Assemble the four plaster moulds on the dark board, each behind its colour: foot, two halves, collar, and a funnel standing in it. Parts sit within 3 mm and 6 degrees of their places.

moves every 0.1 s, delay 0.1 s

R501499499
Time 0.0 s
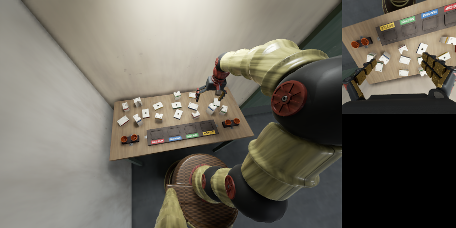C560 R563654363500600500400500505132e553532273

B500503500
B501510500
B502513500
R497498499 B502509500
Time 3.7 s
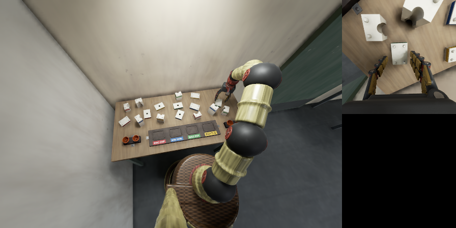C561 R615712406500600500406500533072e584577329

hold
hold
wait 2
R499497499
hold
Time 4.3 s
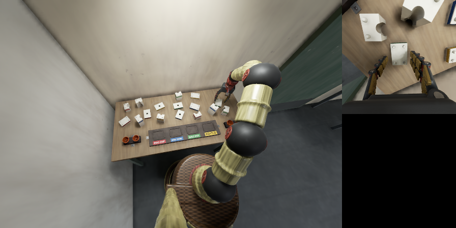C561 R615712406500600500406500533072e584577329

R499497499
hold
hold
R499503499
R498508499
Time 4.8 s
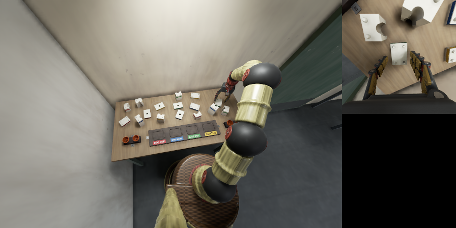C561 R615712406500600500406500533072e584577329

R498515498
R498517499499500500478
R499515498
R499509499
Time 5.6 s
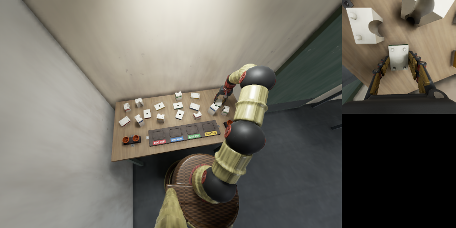C561 R615720406500600499406500533058e585582332

hold
hold
R499492499501500500490
R499484498
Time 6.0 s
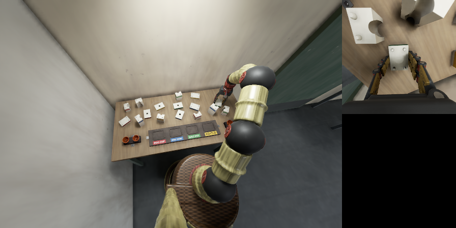C561 R615720406500600499406500533057e585582332

R498468497500501500500
R495456495499502500500
R491447492500504500500
R487447487500505500500
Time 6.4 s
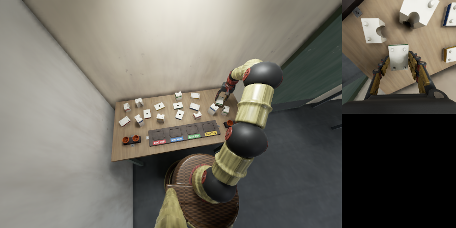C561 R613707405500600500406500535057e583575327

R481450480499508500500
R474457475498511501500
R468466469498514501500
R464476465498516501500
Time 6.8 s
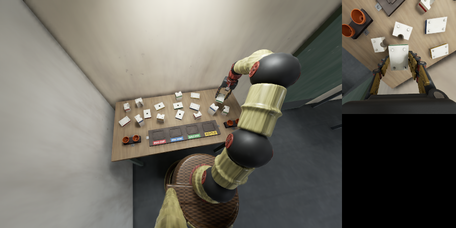C561 R605688397500600500412500547057e576560317

R462486461498517501500
R460494460498517501500
R460500460498517501500
R461505461498518501500
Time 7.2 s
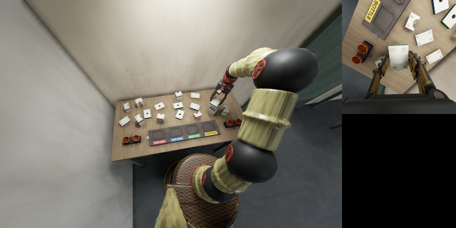C561 R587684379499600498428501570057e566548302

R462510461498518501500
R462512461498517500500
R462514462498516500500
R463516462498516501500
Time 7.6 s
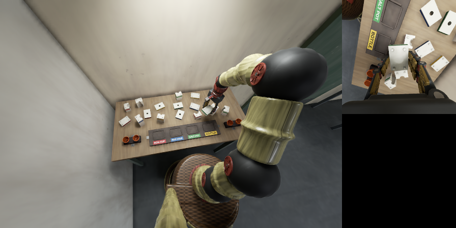C561 R573688365499600496446502584057e561544296

R464518463498516501500
R465520463498516501500
R466523465499516501500
R469526467499515501500
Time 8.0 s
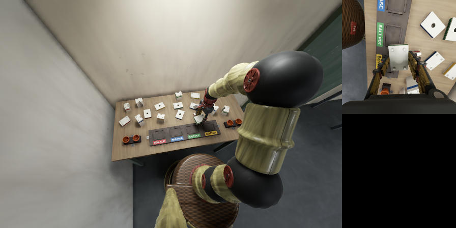C561 R558697350497600494467504594057e555543292

R475526473499512500500
R482525480499509500500
R490520488499505501500
R496513494
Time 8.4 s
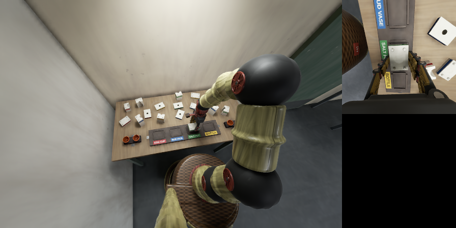C560 R548708340497600494483506598057e551546295

R500506498
hold
hold
hold
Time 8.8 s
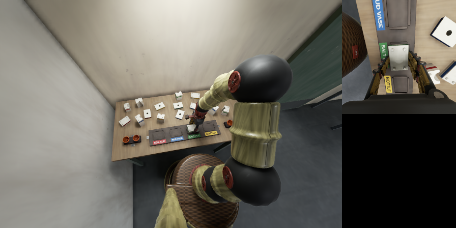C561 R547711340496600493483506598057e550548297

hold
R501498499
R502498499
hold
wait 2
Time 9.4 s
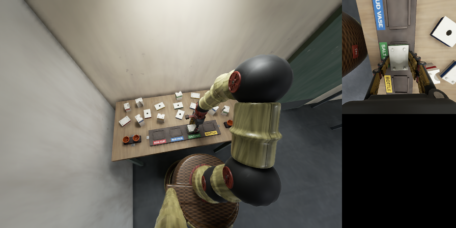C561 R547711340496600493483506598057e551548297

R501500499
R501502499
R501503499
R501502499
R502501500
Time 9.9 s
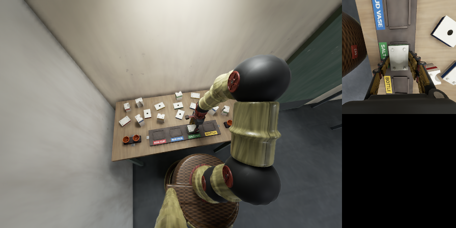C561 R548712340496600493483506598057e551549298

R503500501
R502501501
R501502499501500499500
R501502498503500499500
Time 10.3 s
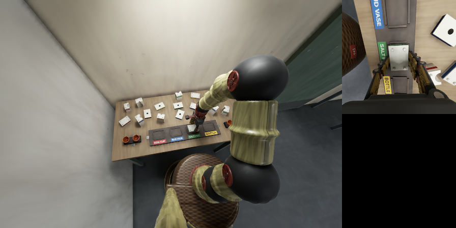C561 R548714340496600493483506598057e551550300

R500502498504500499500
R500501498504500499500
R500501498503500498500
R500500498502500499500
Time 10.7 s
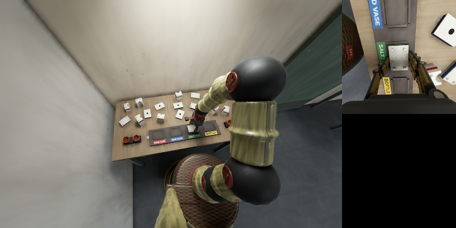C561 R548715340498600498483501599057e550550299

hold
hold
hold
hold
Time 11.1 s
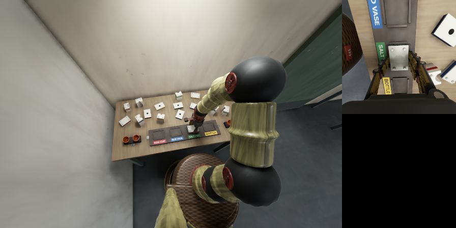C560 R548715340499600500483500599057e549550298

R501499498500500500514
hold
hold
hold
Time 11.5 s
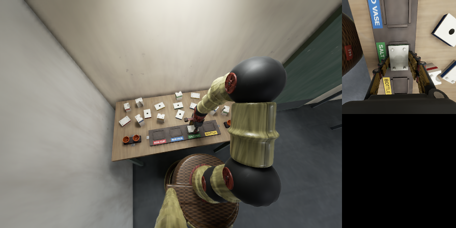C561 R548715340499600500483500599057e549550298

hold
hold
hold
hold
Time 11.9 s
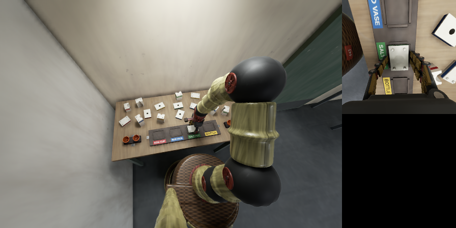C561 R548716339499600500483500599071e549550298

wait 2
R501492500
R501485502
R502474507500501500500
R504467514500502500500
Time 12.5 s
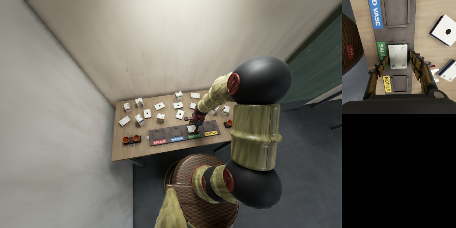C561 R548712340499600500484500599071e550548296

R506467527500503500500
R507472538500504500500
R508480547500505500500
R509487551500505500500
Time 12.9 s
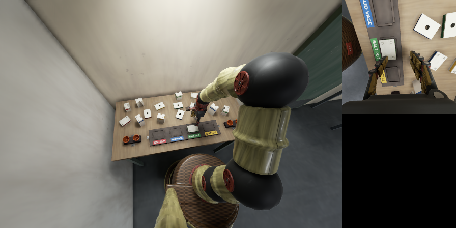C560 R550699354499600500489500599071e551544293

R510494552500506500500
R510497552501506500500
R510500552501506500500
R510502552501506499500
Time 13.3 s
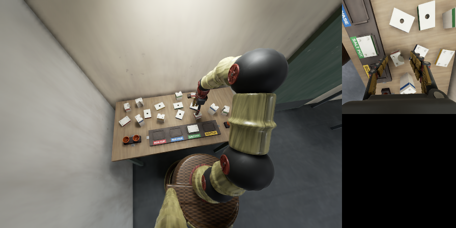C561 R554698375499600499497501600071e552549304

R510505552501505499500
R510506552501505500500
R510507552501506500500
R510508552501506500500
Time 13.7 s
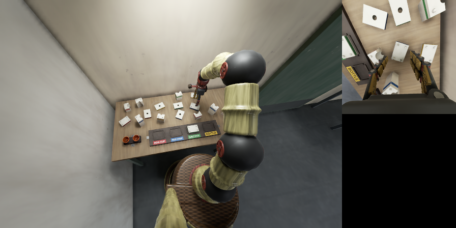C561 R558700398500600499505501600071e554559318

R509510551502505500500
R509512549502505500500
R507515541501505500500
R506517532501504500500
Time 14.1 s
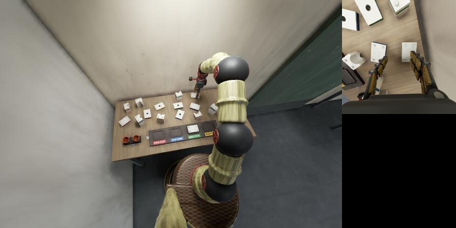C561 R562706421500600499514501599071e557576335

R504515519
R502510508
R501504501
hold
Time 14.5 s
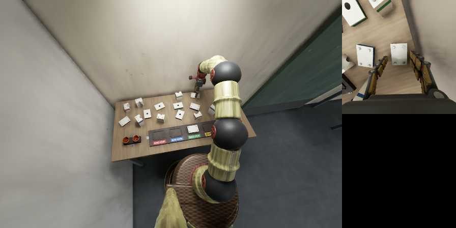C561 R563712426500600499516501599071e557582339

hold
hold
R500503499
R500508499500501500500
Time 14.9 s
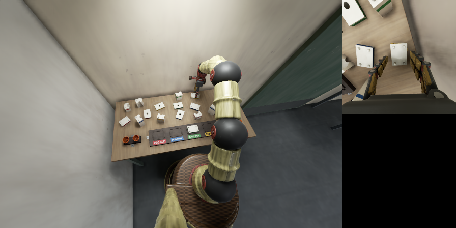C561 R563712426500600500516500599071e557583339

R501514499
R501517500501500500478
R501514499
R501508498500500500500
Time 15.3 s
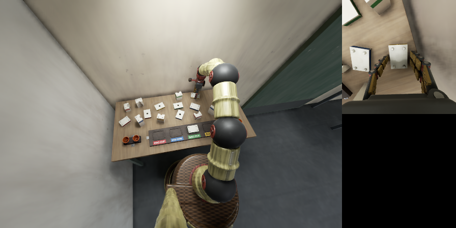C561 R563719427500600500516500599071e557586341

R501502498
hold
hold
hold
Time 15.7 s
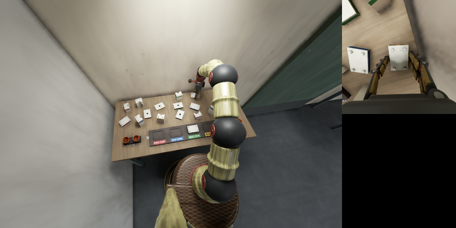C561 R563720426500600500517500599058e557588342

hold
hold
R500492499
R500484497
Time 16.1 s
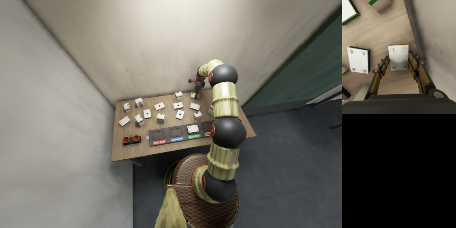C561 R563720426500600500517500599057e557588342

R499473490500499500500
R498467479500498500500
R498467467499497500500
R498471457499496501500
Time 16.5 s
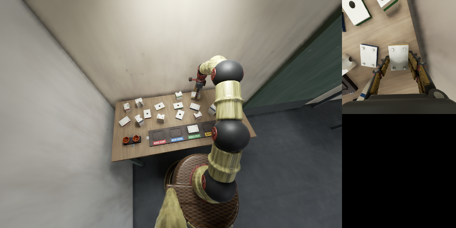C561 R562710420500600501515499599057e557579336

R499479450498495501500
R501484447498494501500
R504489446497494501500
R507490446498494501500
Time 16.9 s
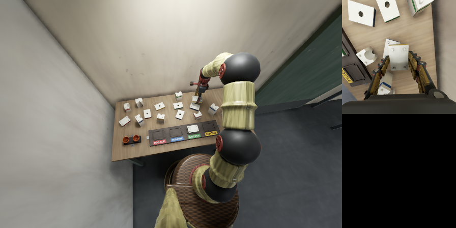C561 R562701398499600499506501600057e557561320

R510492445498494501500
R513493446498494500500
R516494447498494500500
R518496448498494501500
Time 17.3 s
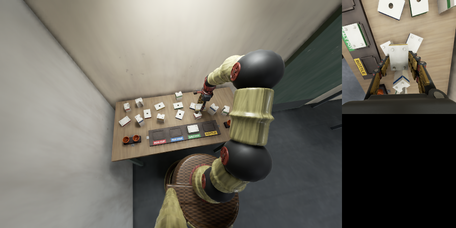C561 R566699376499600497497503600057e559552307

R521499449498494501500
R524503450497494501500
R526508453498494500500
R525514458498495500500
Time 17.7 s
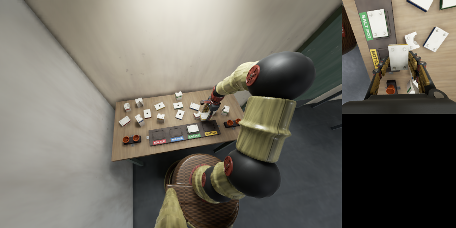C561 R576701355497600495488504599057e563548297

R520520468498496500500
R514522479499497500500
R508519489
R503513495
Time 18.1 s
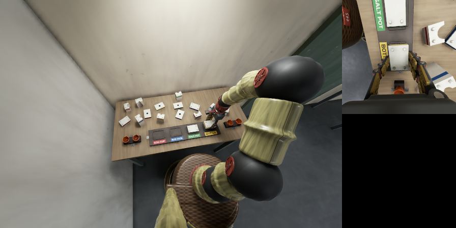C560 R581709346497600494484506599057e566550298

R500506498
hold
hold
hold
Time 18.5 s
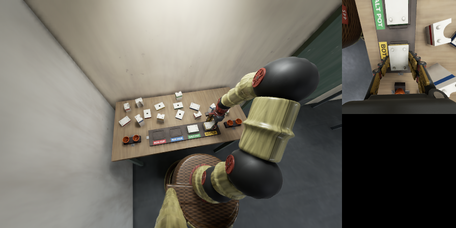C561 R582712345497600494484506598057e568552300

hold
R500500499
R500502499
R500503499
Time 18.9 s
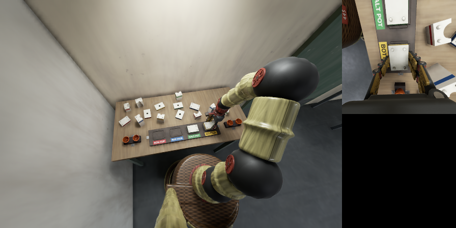C561 R582712345497600494484506598057e568552300

R501502499
R501501500
R502500501
R501501501501500500500
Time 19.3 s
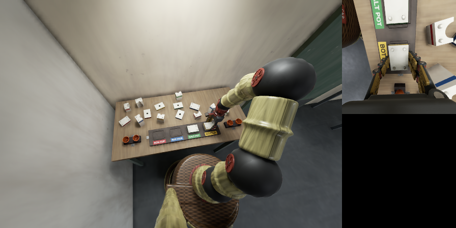C561 R582714346497600494484506598057e568553302

R500502499502500499500
R500502498503500498500
R500501497504500498500
R500501497503500499500
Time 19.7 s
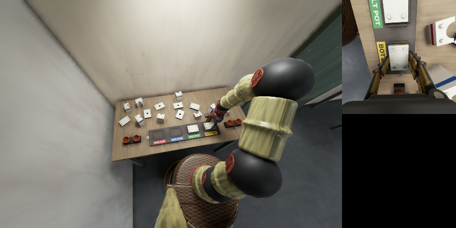C561 R582715345499600497483503599057e568553301

R499501498503500499500
hold
R500499499
hold
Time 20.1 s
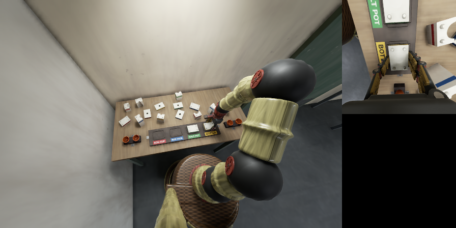C560 R582716345500600500483500599057e567553300

hold
R500499499500500500514
hold
hold
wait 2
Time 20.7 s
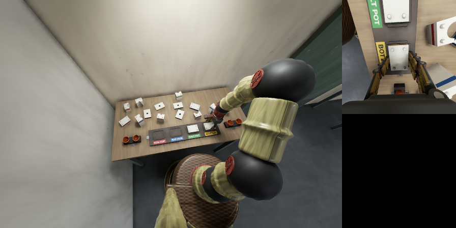C561 R582716345500600500484500599057e568553300

R500499499
hold
hold
hold
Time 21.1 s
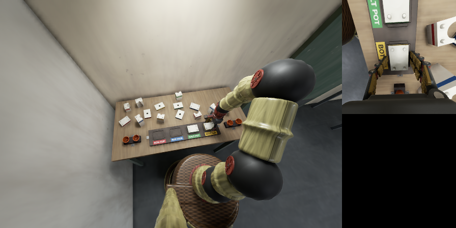C561 R582716345500600500484500599071e568553300

hold
hold
hold
R499499498
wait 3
R500493499
R500485500
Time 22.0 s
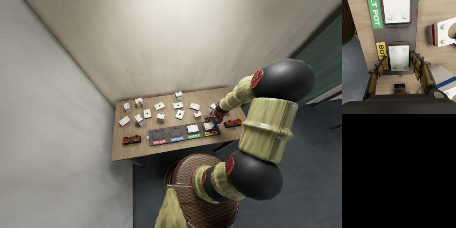C561 R582716345500600500484500599071e567553300

R499476502500501500500
R497471506500502500500
R492472515500505500500
R488477525500508500500
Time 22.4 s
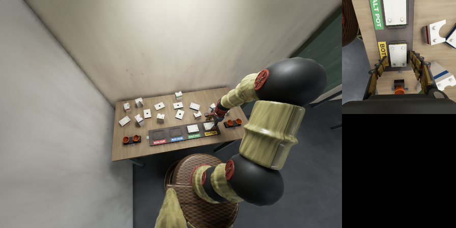C560 R581706347500600500486500599071e564547294

R483485536500511500500
R480492543500514500500
R478495546500515501500
R478497546501515501500
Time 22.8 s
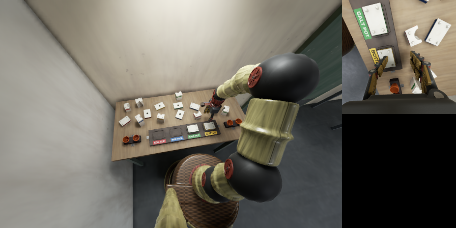C560 R575701361501600500501500600071e561548299

R478499545501514500500
R478502544501514500500
R479506544501514501500
R481511541501513501500
